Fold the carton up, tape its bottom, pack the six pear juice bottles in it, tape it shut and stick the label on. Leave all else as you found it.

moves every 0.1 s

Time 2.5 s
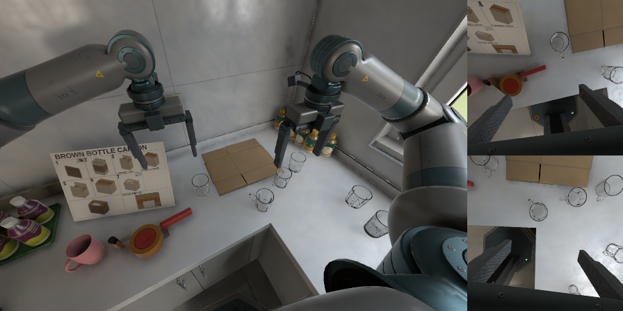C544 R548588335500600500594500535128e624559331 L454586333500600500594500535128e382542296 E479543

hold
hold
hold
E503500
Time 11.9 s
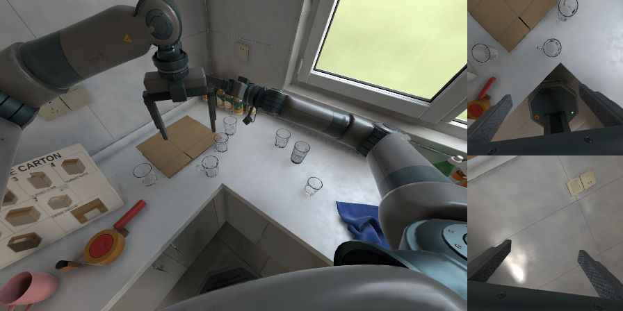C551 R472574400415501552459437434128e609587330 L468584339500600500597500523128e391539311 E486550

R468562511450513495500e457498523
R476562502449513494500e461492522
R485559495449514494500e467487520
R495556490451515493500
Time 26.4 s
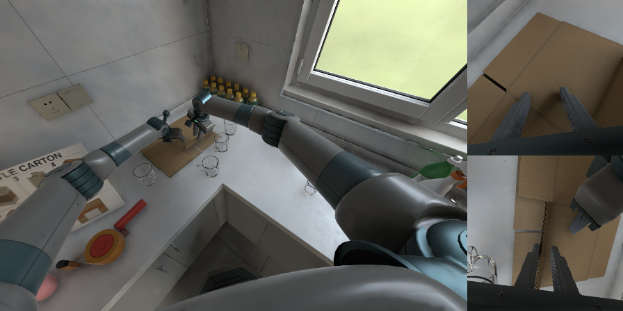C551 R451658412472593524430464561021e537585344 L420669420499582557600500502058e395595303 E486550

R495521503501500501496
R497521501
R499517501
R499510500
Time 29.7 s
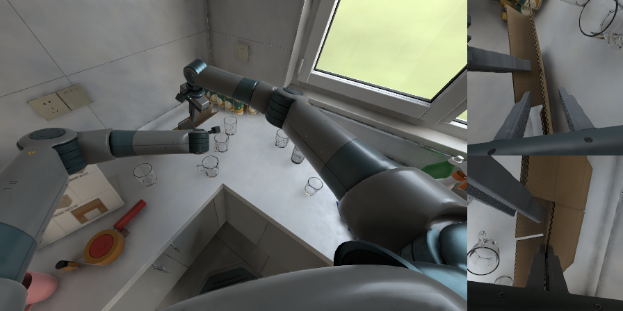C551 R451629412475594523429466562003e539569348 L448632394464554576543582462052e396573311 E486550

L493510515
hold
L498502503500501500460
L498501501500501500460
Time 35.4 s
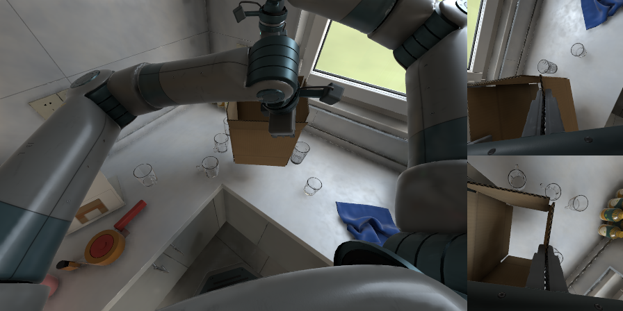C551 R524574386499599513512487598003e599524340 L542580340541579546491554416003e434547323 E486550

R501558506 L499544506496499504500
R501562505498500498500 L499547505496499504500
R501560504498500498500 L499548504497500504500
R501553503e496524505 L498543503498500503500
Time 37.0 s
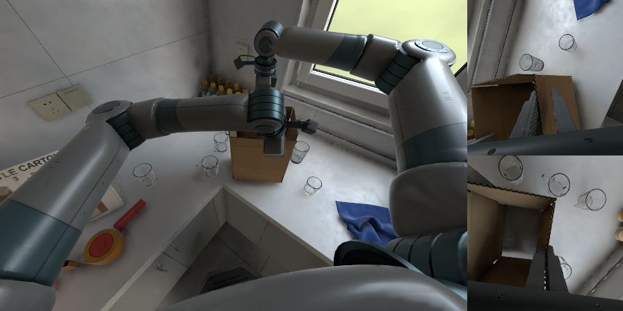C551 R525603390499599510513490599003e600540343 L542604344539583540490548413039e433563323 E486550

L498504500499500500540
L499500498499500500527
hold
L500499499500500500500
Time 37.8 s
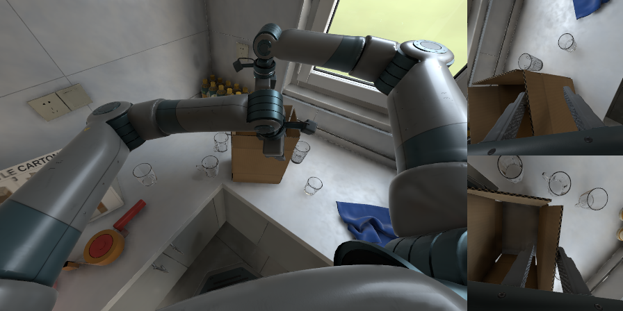C551 R525605389501599510512490599043e600540342 L542605343539583540490547412070e433564322 E486550

R500497498500500499534
R500497498
hold
hold
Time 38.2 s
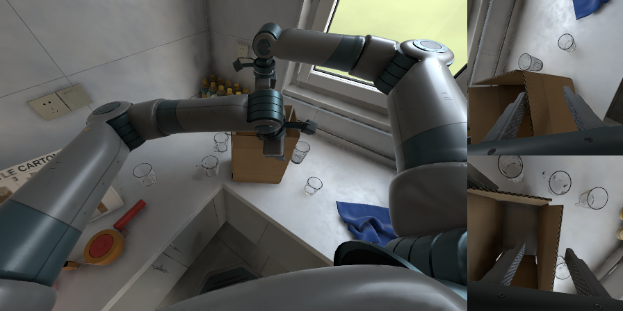C551 R525604389501599510512490599077e599540342 L542605343539583540490547412070e433564323 E486550

R499493499 L498495498
R499482498 L496488495
R499466496 L492475491
R500449495500500501500 L488460487
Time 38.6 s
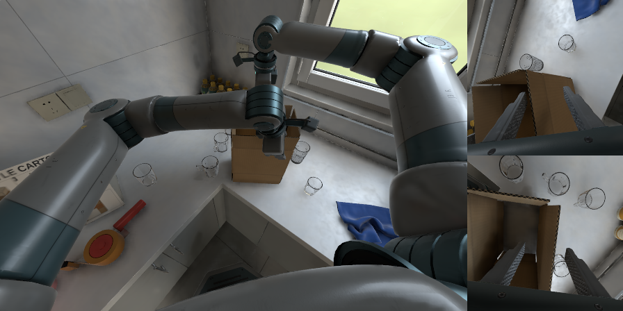C551 R525599388501599510512490599077e599538342 L541601342540583540490547412070e432562322 E486550

R510447496499500504500 L480455487498500501500
R526459498498499510500e532490483 L470459490493500501500
R546478501497499516500 L457472495488500502500
R564492503496499522500 L447484500482500502500
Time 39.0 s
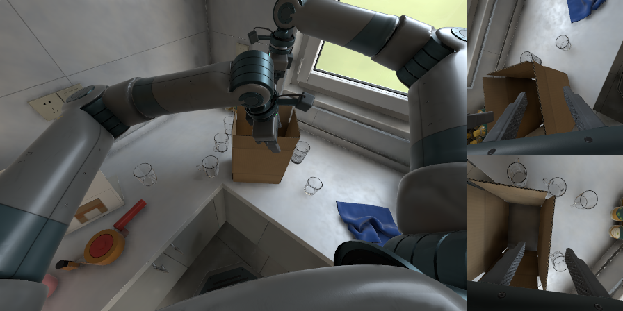C551 R533587388491599508512493599077e607534338 L532589340538586534489541409070e427554323 E486550

R568499502496508522503 L439492503479500502500
R560500498495523518500 L435495504477500502500
R544499492494535510495e540508469 L433496504477500502497
R527498488492542504500e523499480 L434496507478500501507
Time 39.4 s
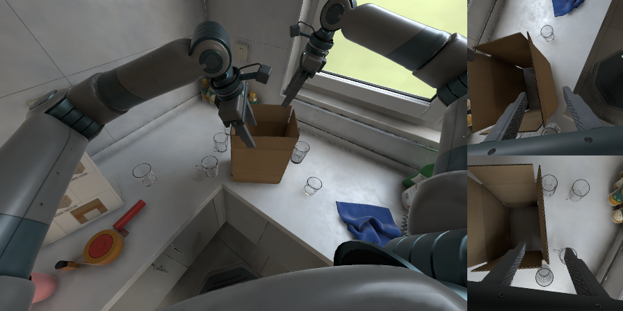C551 R551587388474596507535502594075e626540325 L512588342536592513489518402067e411555319 E486550

R515497486492546498500 L439496514480501498490
R509498485491550495500 L448496524484501494485
R507498483490554493500 L458497535488501489470
R505498481489557492500 L467497545492500485500e480518490
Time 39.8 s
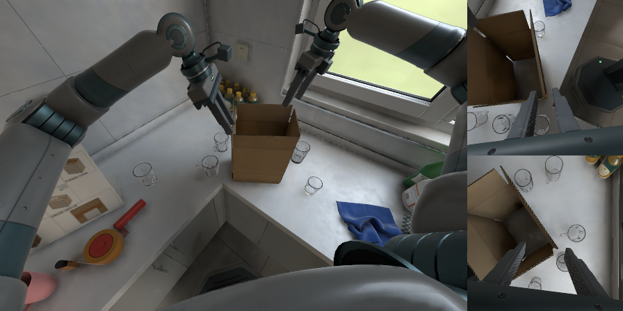C551 R555586384483598509578507562075e629537322 L497586350543590496488501401029e400558316 E486550

R504497480488559491503 L472497552495500482480
R502497479488559491500 L476497555497500481500
R501498480489553492496 L479498550499499483492
R500497484492541493500e486490510 L483499539500499486500
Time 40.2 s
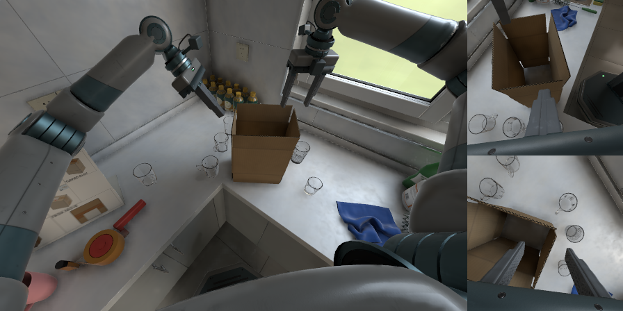C551 R556586378496600503600504507072e626534325 L490586366559580492488499401000e397564313 E486550

R500498489494528495500 L489499525500499491500
R500498493 L494498513
hold
hold
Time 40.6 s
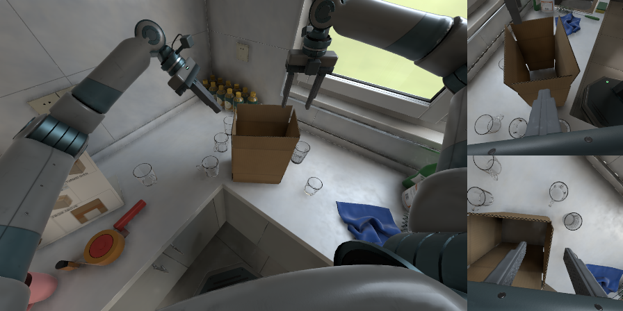C551 R556586376500600500599500488072e624532326 L488586371563577492488499401000e397566313 E486550

R499499498500501500500
R499499498 L499499499
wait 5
R498498498
hold
L499499498
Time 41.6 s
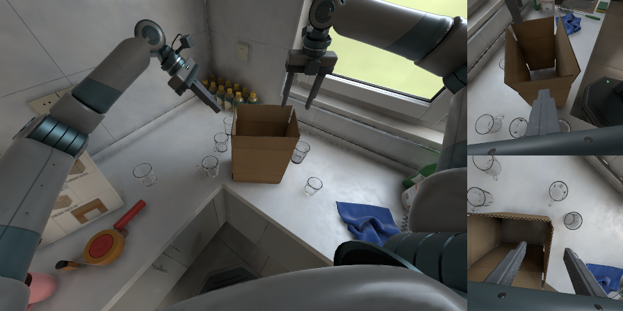C551 R556586376500600500599500488072e624532326 L488586371563577492488500401000e397566313 E486550

R498499498
hold
hold
R500506499500499500500 L504505494500498499500
R501514499 L508512491500496499500
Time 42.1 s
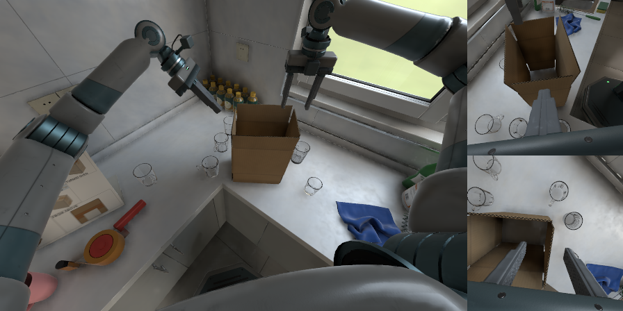C551 R556587376500600500599500488072e624533326 L489587370564577493489500401000e397567313 E486550

R503527500500498500500 L509526491
R504536500500497500500 L506537493500497500500
R504536500500497500500 L503538496
R502529500500497500500 L502531497
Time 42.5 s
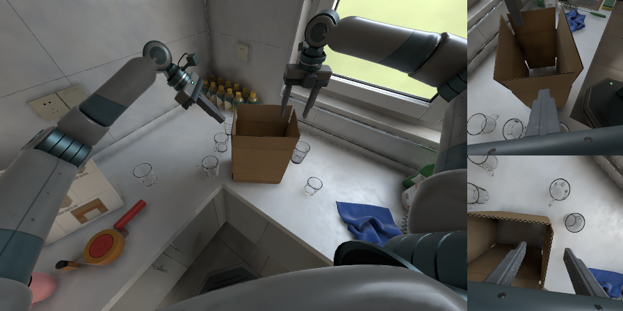C551 R557598376500600499600500491072e625537326 L491597369564577495492500400000e396574311 E486550

R495517500501498500500 L505518498
R487508500 L512509497
R475502500e483497513 L526503496
R465502501 L539502495
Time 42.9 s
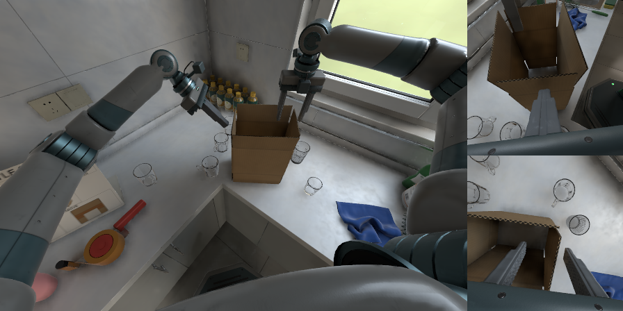C551 R553601377500600500600500492072e624539327 L496601368564577495492500400000e398577311 E486550

R460506502 L548509495e531502512
R460512502 L550518495
R464520501 L542527496
R469527501 L533532496
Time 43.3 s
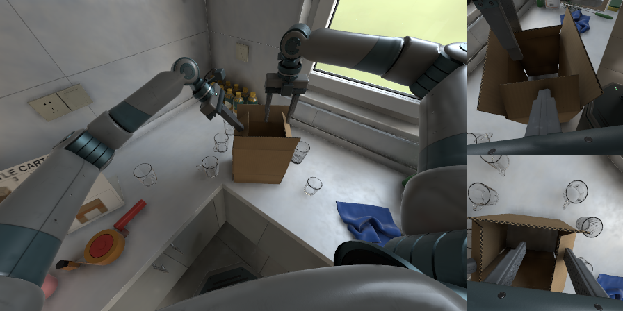C551 R542605378501600500600499492072e615538334 L510606368564577495492500400000e406578314 E486550

R478527500 L520529497
R484522499500500501530 L511524497
R485514500 L507516498
R483508499500500501538
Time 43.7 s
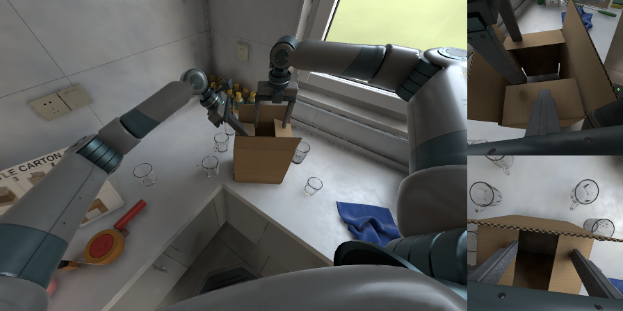C551 R536611378501600500600499492117e611541337 L514612367564577495493500400000e410582314 E486550

R480504500
R481503500
R483501500
R488501499 L497501498
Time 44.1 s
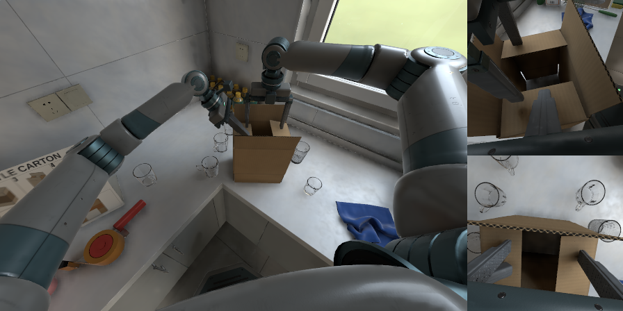C551 R531611379501600500600499492128e606542339 L514613367564576495492500400000e410583314 E486550

R493504498
R497509498 L496499498
R499512498 L491491499
R499513498 L483481499
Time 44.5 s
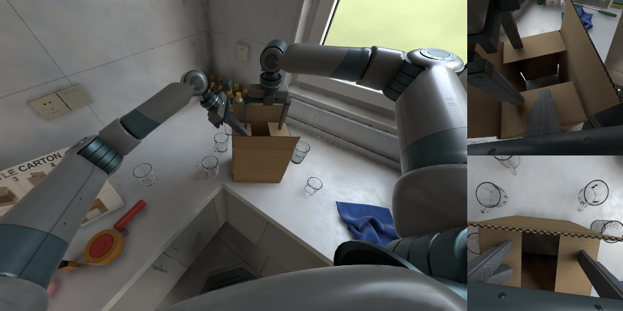C551 R530613379501600500600499493128e606543340 L513612367564576495492500400000e410583314 E486550

R499511498 L472465496503499502500
L464454490507498504500
L465451477514495509500
L470456464520493513500
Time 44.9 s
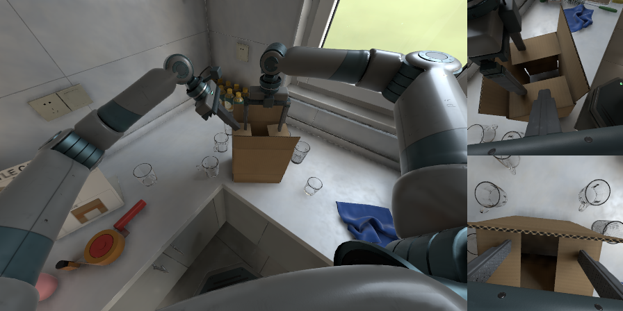C551 R530615379501600500600499493128e606544340 L503600364560580504495508400000e401576313 E486550

L477461453525492516500
L481462446529490519500
L489467447531490520500
L504479456530490520500
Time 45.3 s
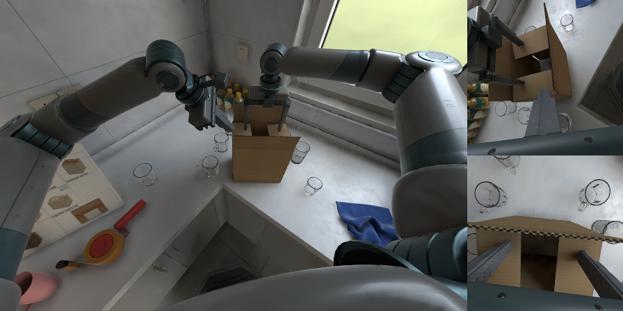C551 R531615379501600500600499493128e606544340 L498589349542584535501538407000e392564311 E486550

L523494467529490519500
R500503499 L543507478530490519500e581457533
L557515483531490519500e607444533
L563521488530490519500e625446526
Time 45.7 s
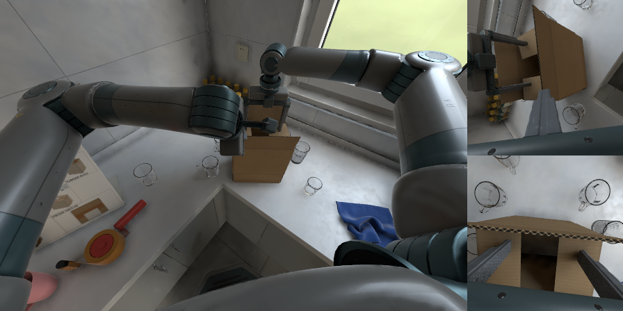C551 R530615379501600500600499493128e606544340 L511591342520575564500565424000e412551320 E486550

L561523491527491517500e626462515
L549523498519494512500e598476505
L534519504e563485499
L518512511e527487498
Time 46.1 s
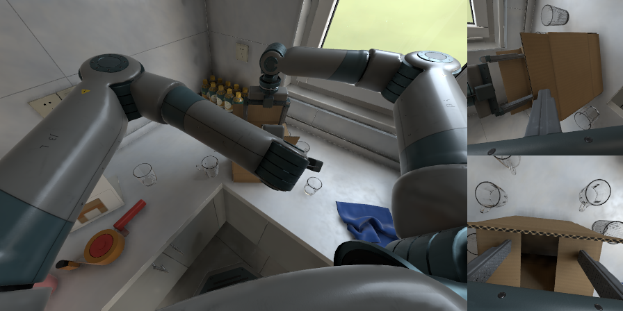C551 R530615379500600500600500492128e605544340 L525598341506562578495579438000e444540323 E486550

Re500500500 L508507518
L505503528
L503504537
L503510542
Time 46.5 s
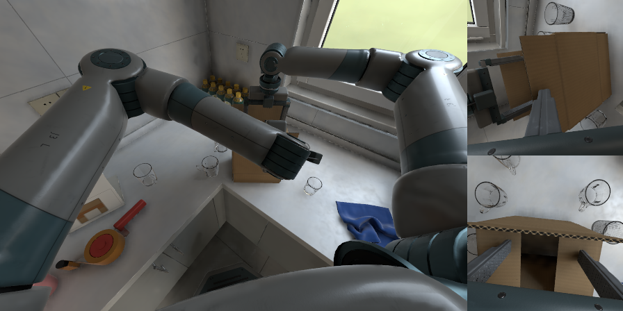C551 R530615379500600500600500493128e605543340 L527600350506561579495579439000e446538323 E486550

L503518542e490521502
L502528537e493528502
R499499498 L502533529e495532502
R499489498 L501532519e497528502
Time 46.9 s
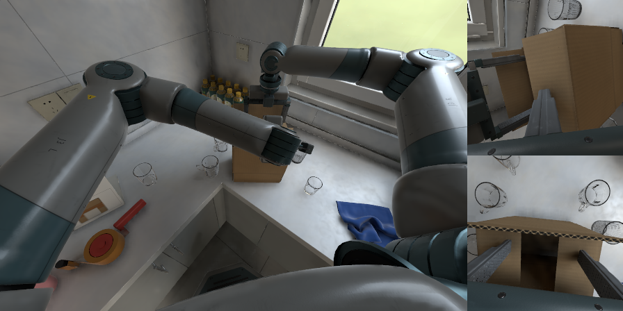C551 R530614379500600500600500492128e606543340 L528606361506561579495579439000e444543324 E486550

R499473498499500501483 L501526510e499521501
R500449499 L501517504e499513501
R500432501500500500465e499482498 Le499508500
R499426507e491467499
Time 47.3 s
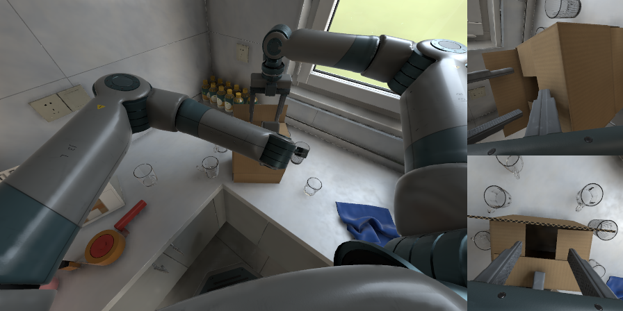C551 R530601379500600500600500492087e606538340 L528611363506561579495579439000e444548324 E486550

R500436518500500500478
R502456540
R504476558500500500486
R504494565
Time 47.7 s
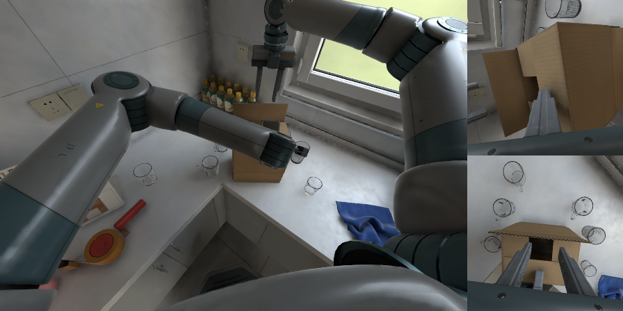C551 R531587392499600500600501493051e600530341 L528611363506561579495579439000e444548324 E486550

R504510558
R503530538
R502542515e492520507
R500536491
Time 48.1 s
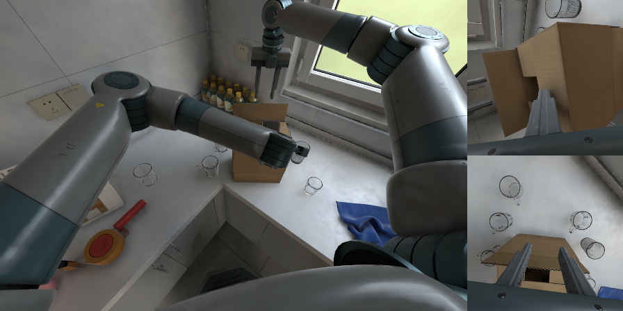C551 R532595403500600499600500493051e593534344 L529611363506561579495579439000e444548324 E486550

R498523472
R497508460
R497503454
R496503453
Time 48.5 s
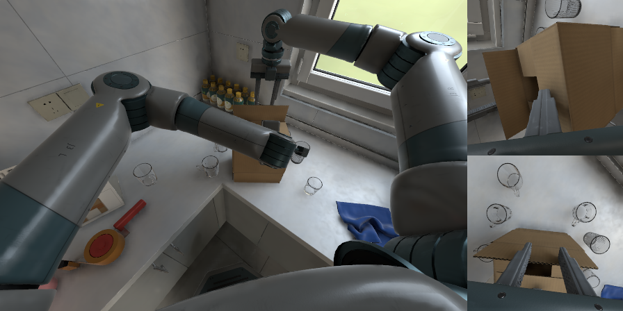C551 R531599392500600501600500493051e599536342 L528611363506561579495579439000e444548324 E486550

R496508454
R496516457e514505494
R497524461
R498532468
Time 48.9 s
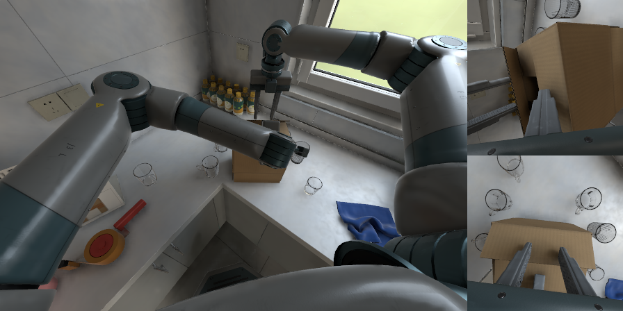C551 R530603380500600502600500493051e605537340 L529611363506561579495579439000e444548324 E486550

R498535476498501500500
R498531484
R499523491
R499514495
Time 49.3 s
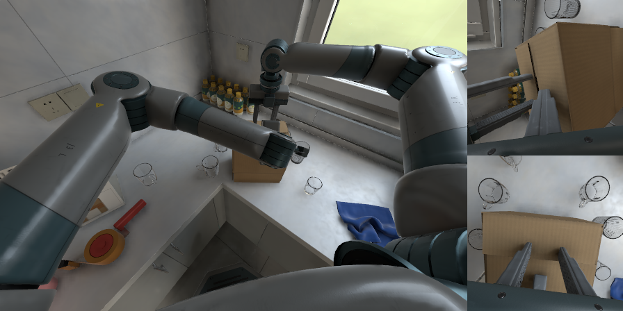C551 R530612376500600501600500492051e607542340 L528611363506561579495579439000e444548324 E486550

hold
R500504498
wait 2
R501493498
R504481498 L500502499
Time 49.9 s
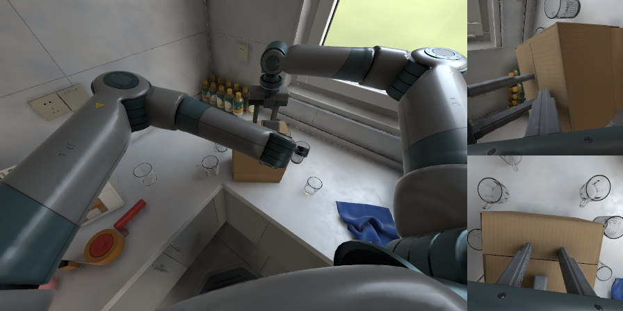C551 R530612375500600501600500492051e607542340 L528611363506561579495579439000e444548324 E486550

R509462498 L500494496
R516447499 L500482493499500499514
R530446499e519476486 L497467490496501497508
R541453498e527481481 L493457488491502495510
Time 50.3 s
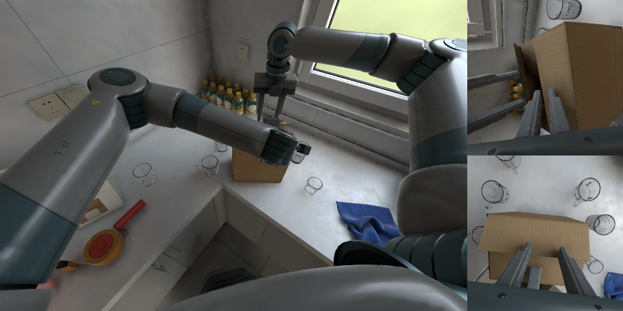C551 R534600375500600500600500492051e610537336 L528607361506562578496579438009e443545323 E486550

R543467497e529488480 L487460493484504491500
R536478497 L483469500478506487527
R523488498 L478480508472507483500
L475486513468508481516
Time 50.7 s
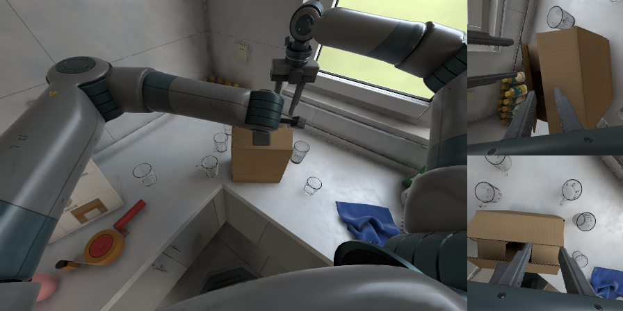C551 R545592374499600500600501492051e618534331 L524597361517575564500565424035e427541323 E486550

L474488515466509479500
L474487515466509478514
L475486514467508478500
L474484513469508480511
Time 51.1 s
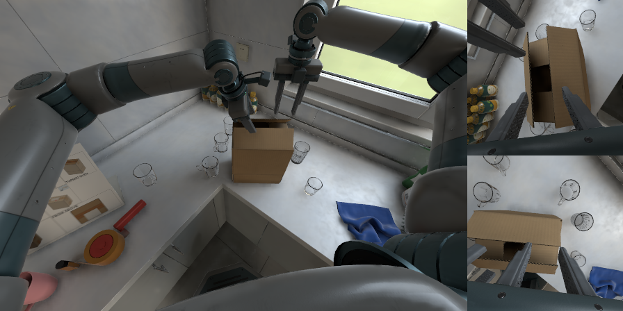C551 R547591374500600500600500492051e619534330 L516594366538587531503533406065e411547319 E486550

L468482509471507481500
L459481503474505484500
L443483492481501489500
L430485481489497496496e447502477
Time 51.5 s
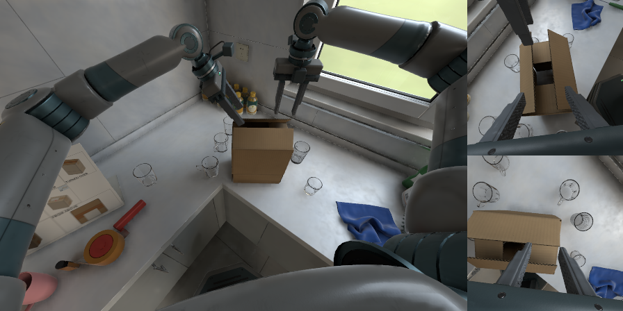C551 R547591374500600500600500492051e619534330 L505589368554584504501504400076e402554316 E486550

L420491472495494501500
L416497468498493504500
L415505467499493505500
L415512467499493505496e436504454
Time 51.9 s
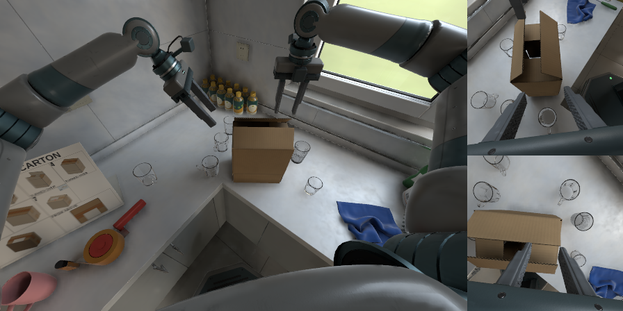C551 R547590374500600500600500492051e620533330 L481586361553585504507500400072e382553306 E486550

L415519467499493506500
L415523467499492506500
L417528467499493506500
L419532468499493505497
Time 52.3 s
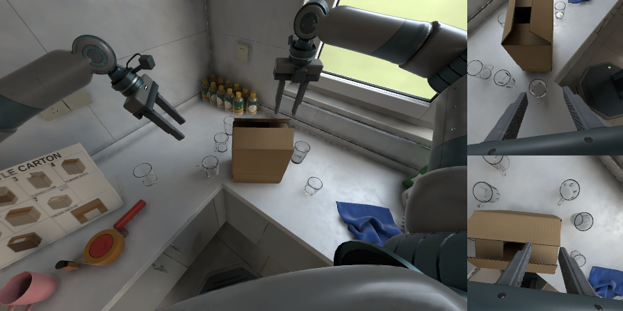C551 R547591374500600500600500492051e620534330 L455593351547588508515500401068e362556290 E486550

L423537470498493505500e458514445
L429539473499494505500e463513446
L443535478499495504500e473509457
L459524483499497503500
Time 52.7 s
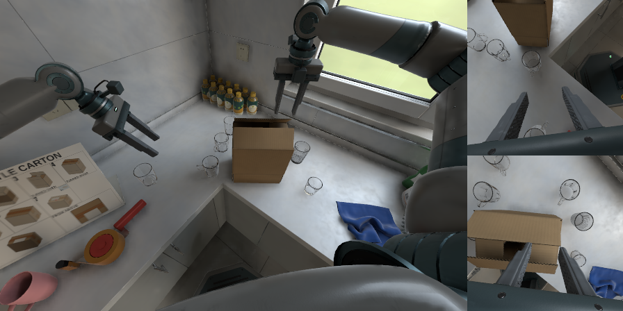C551 R547591374500600500600500492051e620534330 L433605343543590510522500402065e350560273 E486550

L476500490
L488477494
L496461497
L499457498
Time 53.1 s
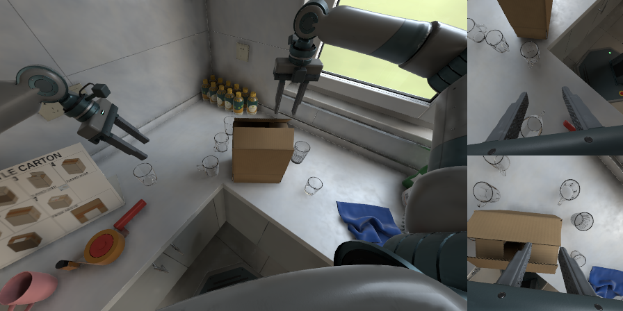C551 R547591374500600500600500492051e620534330 L426602341541590510523500403065e347558268 E486550

L500468499
L501481499
hold
L500496499
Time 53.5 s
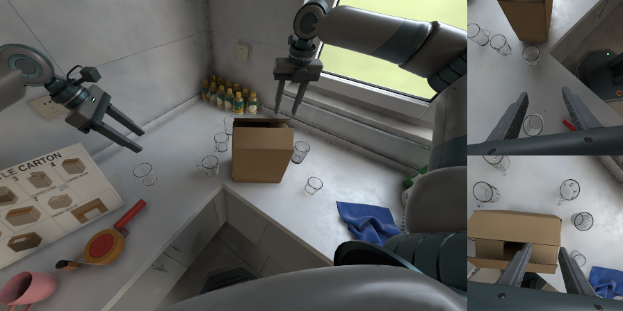C551 R547591374500600500600500492051e620534330 L426594341541591510523500403065e347554270 E486550

hold
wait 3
R501499499 L501499499
hold
hold
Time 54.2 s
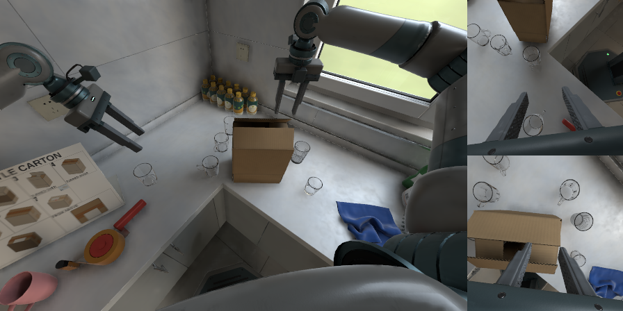C551 R548591375500600500600500492051e620534330 L426594341541591510523500403065e347554270 E486550

L501499499 B498502503
B491509513
B480518527
B469527542
